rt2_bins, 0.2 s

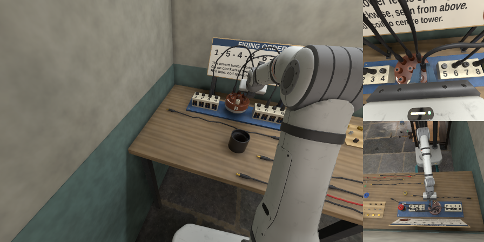R 752 -24 145, 66 -8 -75, -12 -99 0, 13. Base. Camera 4 167 599, 72 15 -68, 21 -98 0

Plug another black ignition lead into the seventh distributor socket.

0 130 128 115 128 128 128 255 128 128 128
